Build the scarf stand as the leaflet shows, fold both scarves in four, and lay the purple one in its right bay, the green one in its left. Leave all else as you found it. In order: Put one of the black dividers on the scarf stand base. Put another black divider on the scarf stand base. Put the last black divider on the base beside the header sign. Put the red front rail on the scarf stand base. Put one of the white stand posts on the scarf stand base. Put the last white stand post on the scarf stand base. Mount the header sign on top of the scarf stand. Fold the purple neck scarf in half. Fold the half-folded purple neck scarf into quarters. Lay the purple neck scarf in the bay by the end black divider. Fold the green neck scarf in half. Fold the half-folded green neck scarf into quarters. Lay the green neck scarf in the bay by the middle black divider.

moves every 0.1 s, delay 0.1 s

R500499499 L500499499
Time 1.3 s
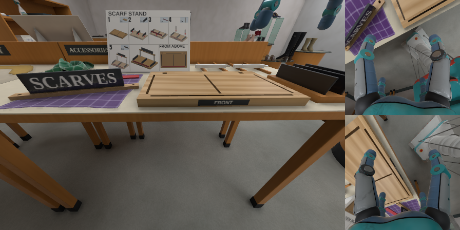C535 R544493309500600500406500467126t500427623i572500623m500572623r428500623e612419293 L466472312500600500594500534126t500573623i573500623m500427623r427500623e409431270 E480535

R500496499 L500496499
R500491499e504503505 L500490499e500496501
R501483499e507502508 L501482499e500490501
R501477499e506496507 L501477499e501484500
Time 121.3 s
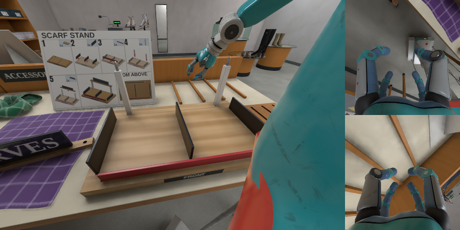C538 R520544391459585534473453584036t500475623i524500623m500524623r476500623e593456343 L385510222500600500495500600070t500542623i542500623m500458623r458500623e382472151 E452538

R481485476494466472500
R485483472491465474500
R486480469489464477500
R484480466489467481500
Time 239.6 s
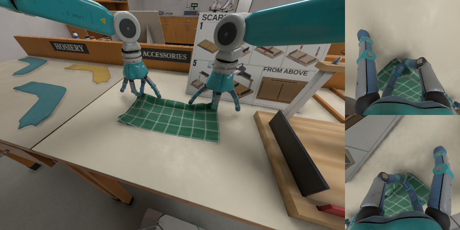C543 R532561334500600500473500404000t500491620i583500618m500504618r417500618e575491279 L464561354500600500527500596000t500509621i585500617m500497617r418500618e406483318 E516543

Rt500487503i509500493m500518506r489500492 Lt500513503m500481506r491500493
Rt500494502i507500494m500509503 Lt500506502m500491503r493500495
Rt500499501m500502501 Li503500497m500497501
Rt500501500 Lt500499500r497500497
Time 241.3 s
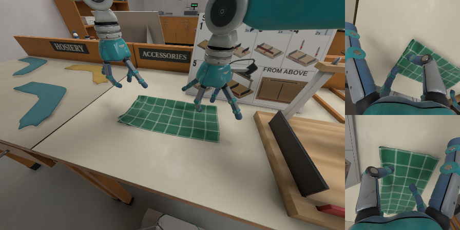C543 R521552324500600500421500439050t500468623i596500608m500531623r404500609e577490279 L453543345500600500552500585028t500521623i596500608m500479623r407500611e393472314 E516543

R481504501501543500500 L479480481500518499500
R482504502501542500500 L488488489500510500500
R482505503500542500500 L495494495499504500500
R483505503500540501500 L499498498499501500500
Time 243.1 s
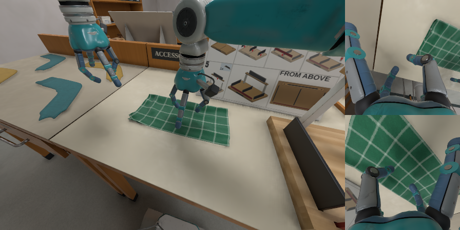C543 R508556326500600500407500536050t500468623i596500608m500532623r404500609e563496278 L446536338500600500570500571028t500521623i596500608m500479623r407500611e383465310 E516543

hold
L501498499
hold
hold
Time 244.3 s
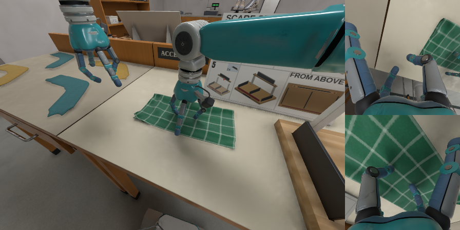C543 R507564326500600500407500536048t500468623i596500608m500530622r404500609e559499277 L446536338500600500570500571028t500521623i596500608m500479623r407500611e382465308 E516543

Rm500502501
R501503499
R501502499m500503501
Rt500504500m500497501
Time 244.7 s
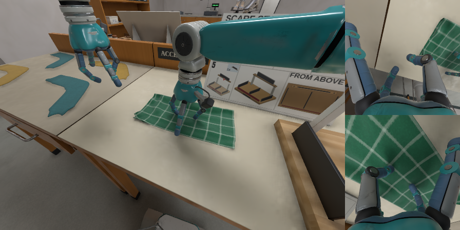C543 R507564327500600500407500536049t500468623i596500608m500530622r404500609e559499277 L446536338500600500570500571028t500521623i596500608m500479623r407500611e382465308 E516543

hold
Rt500504500
Rt500504500m500497501
Rt500504500m500497501
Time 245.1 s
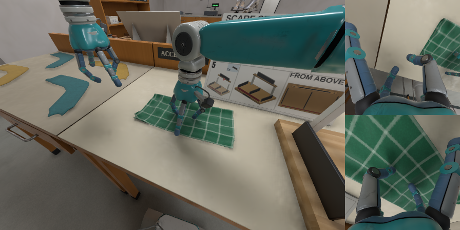C543 R507564327500600500407499536043t500472623i596500608m500528622r404500609e559499277 L446536338500600500570500571028t500521623i596500608m500479623r407500611e382465308 E516543

Rt500504500m500497501
Rt500504501m500497501
Rt500504501m500496501
Rt500505500
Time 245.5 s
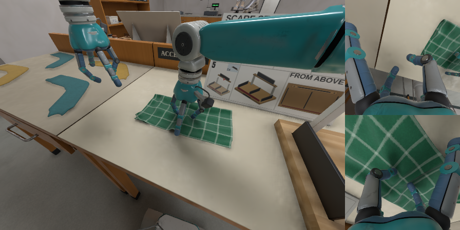C543 R507564327500600500407500536034t500477623i596500608m500524623r404500609e559499277 L446536338500600500570500571028t500521623i596500608m500479623r407500611e382465308 E516543

R501502499t500505500m500496501
Rt500505500m500496501
Rt500505500m500496500
Rt500505500m500496500
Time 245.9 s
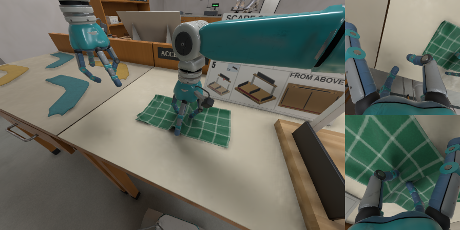C543 R507564326500600500407500536024t500482623i596500608m500519623r404500609e559499277 L446536338500600500570500571028t500521623i596500608m500479623r407500611e382465308 E516543

Rt500505500m500496500
Rt500505500
Rt500504500m500496501
Rt500504500
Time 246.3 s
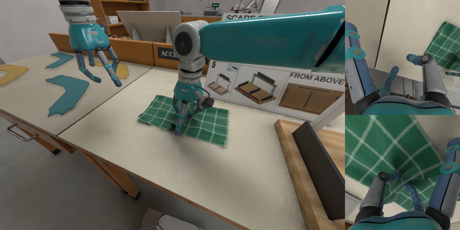C543 R507564326500600500407500536013t500488623i596500608m500515623r404500609e559499277 L446536338500600500570500571028t500521623i596500608m500479623r407500611e382465308 E516543

Rt500505500m500496500
Rt500503500m500499500
Rt500514492i498500502m500480489r501500501
R501502499t500524481i496500503m500466473r503500503
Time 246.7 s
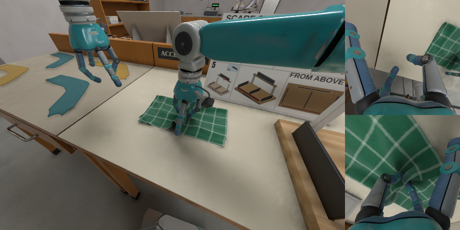C543 R507564327500600500407500536007t500492623i596500608m500512623r404500609e559499277 L446536338500600500570500571028t500521623i596500608m500479623r407500611e382465308 E516543

Rt500528475i495500504m500462462r506500505
Rt500526476i495500504r507500505
Ri495500504m500464464r506500504
R502502499i495500504r505500504
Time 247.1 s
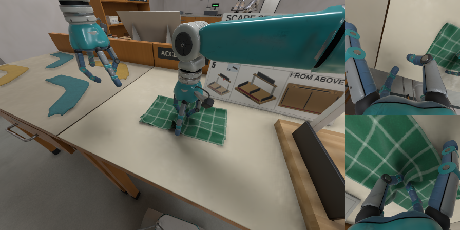C543 R507564326500600500407500536000t500496621i591500613m500509621r411500614e559499277 L446536338500600500570500571028t500521623i596500608m500479623r407500611e382465308 E516543

Ri494500504r506500504
Ri494500504
R501502499i494500503
Ri494500503r504500502
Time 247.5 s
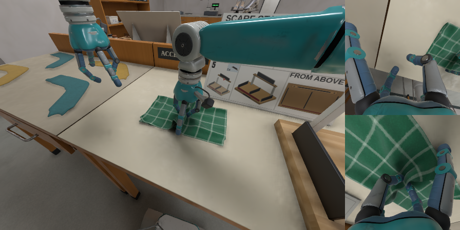C543 R507564326500600500407500536000t500496621i585500617m500509621r416500618e559499277 L446536338500600500570500571028t500521623i596500608m500479623r407500611e382465308 E516543

Ri494500503r504500502
Rr504500502
Ri496500502r504500502
Ri496500502
Rr503500501
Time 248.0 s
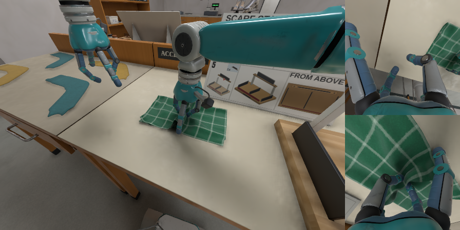C543 R507565326500600500407500536000t500496621i579500620m500509620r421500620e559499277 L446536338500600500570500571028t500521623i596500608m500479623r407500611e382465308 E516543

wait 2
Rr501500500
hold
R500494499
R501485499
R501473499
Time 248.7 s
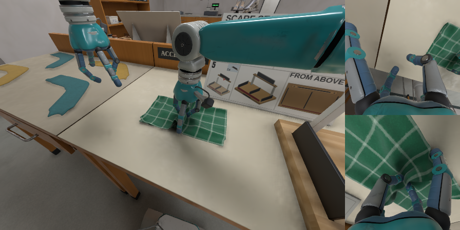C543 R507564326500600500407500536000t500496621i575500622m500509621r425500622e559499277 L446536338500600500570500571028t500521623i596500608m500479623r407500611e382465308 E516543

R500460498
R498452496
R498448495
R499447493
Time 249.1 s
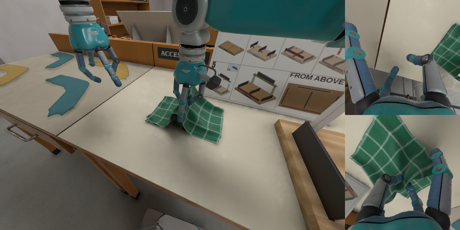C543 R507549326500600500407500536000t500496621i575500622m500509621r425500622e563493279 L446536338500600500570500571028t500521623i596500608m500479623r407500611e382465308 E516543

R501447491
R504450486e515474506
R508452481500501500500e521464507
R511453477e526457505
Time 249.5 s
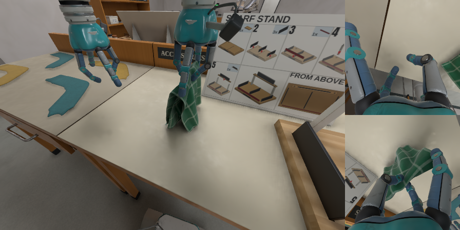C543 R508527322500600500407500536000t500496621i575500622m500509621r425500622e568484282 L446536338500600500570500571028t500521623i596500608m500479623r407500611e382465308 E516543

R513454474499501500500e526453502
R512461476499501500500e521461499
R508473483e514476498
R503486491e505491499
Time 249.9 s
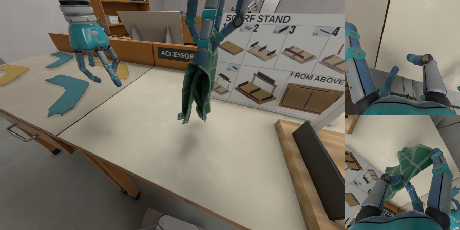C543 R513508312501600501407500537000t500496621i575500622m500509621r425500622e579466283 L446536338500600500570500571028t500521623i596500608m500479623r407500611e382465308 E516543

R501494496e501496500
hold
hold
hold
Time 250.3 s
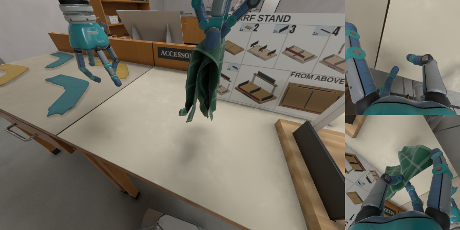C543 R514504309501600500407501537000t500496621i575500622m500509621r425500622e580462283 L446535338500600500570500571028t500521623i596500608m500479623r407500611e382465308 E516543

hold
hold
hold
hold
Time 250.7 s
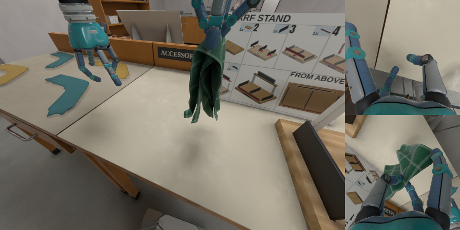C543 R514504309501600500407501537000t500496621i575500622m500509621r425500622e580462283 L446535338500600500570500571028t500521623i596500608m500479623r407500611e382465308 E516543

hold
hold
hold
hold
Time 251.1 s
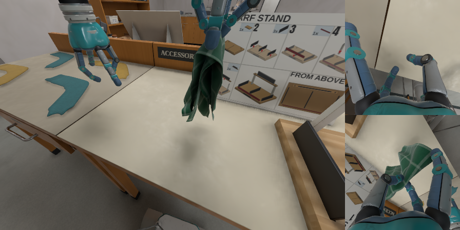C543 R514504309501600500407501537000t500496621i575500622m500509621r425500622e580462283 L446535338500600500570500571028t500521623i596500608m500479623r407500611e382465308 E516543

hold
hold
hold
hold
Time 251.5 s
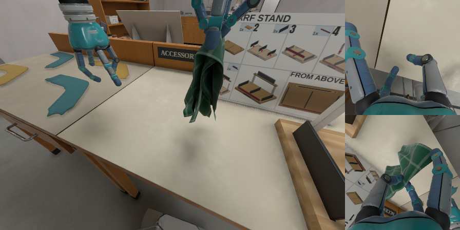C543 R514504309501600500407501537000t500496621i575500622m500509621r425500622e580462283 L446535338500600500570500571028t500521623i596500608m500479623r407500611e382465308 E516543

hold
hold
hold
hold
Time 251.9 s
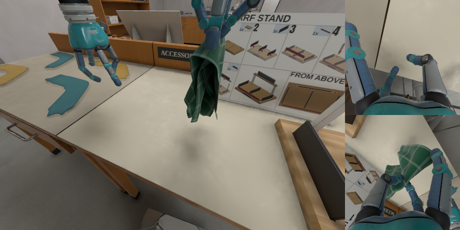C543 R514504309501600500407501537000t500496621i575500622m500509621r425500622e580462283 L446535338500600500570500571028t500521623i596500608m500479623r407500611e382465308 E516543

hold
hold
hold
hold
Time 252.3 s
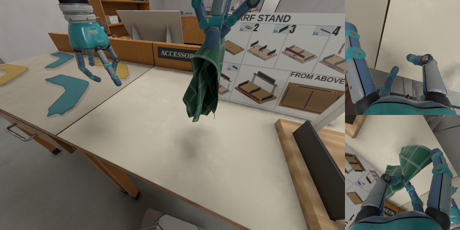C543 R514504309501600500407501537000t500496621i575500622m500509621r425500622e580462283 L446535338500600500570500571028t500521623i596500608m500479623r407500611e382465308 E516543

hold
hold
hold
hold
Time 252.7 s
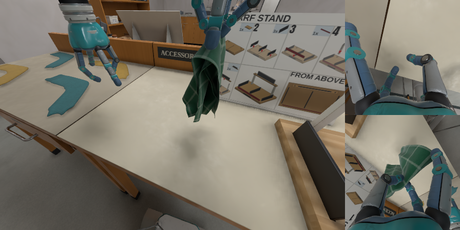C543 R514504309501600500407501537000t500496621i575500622m500509621r425500622e580462283 L446535338500600500570500571028t500521623i596500608m500479623r407500611e382465308 E516543

hold
hold
hold
hold
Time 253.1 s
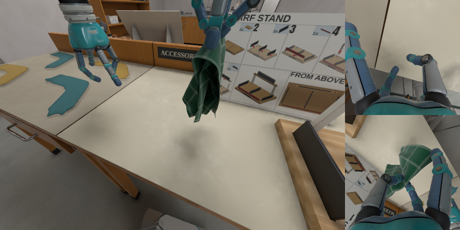C543 R514504309501600500407501537000t500496621i575500622m500509621r425500622e580462283 L446535338500600500570500571028t500521623i596500608m500479623r407500611e382465308 E516543

hold
R519499487
R539499475e545492485
R549499469e552489479
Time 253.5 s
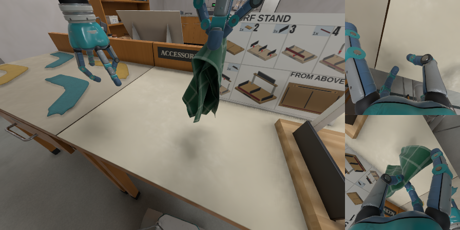C543 R517504308501600500407501538000t500496621i575500622m500509621r425500622e584462282 L446535338500600500570500571028t500521623i596500608m500479623r407500611e382465308 E516543

R547498469
R545499470499500500500
R546499470
R547499470
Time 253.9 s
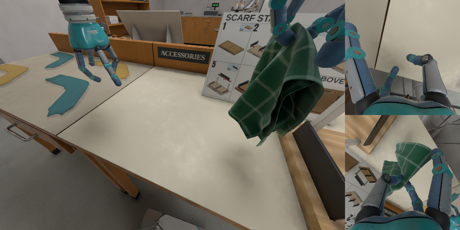C543 R538505295500600500407500538000t500496621i575500622m500509621r425500622e605460271 L446535338500600500570500571028t500521623i596500608m500479623r407500611e382465308 E516543

R546499470
R544502472
R543508474499500500500
R541516478
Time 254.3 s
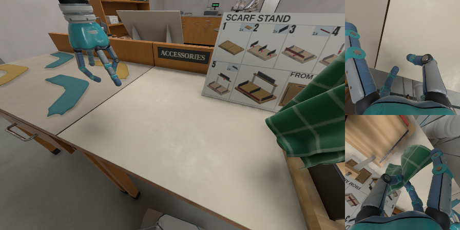C543 R555505284501600501407500538000t500496621i575500622m500509621r425500622e624460254 L446535338500600500570500571028t500521623i596500608m500479623r407500611e382465308 E516543

R537523482
R533529486
R529533489
R527534491
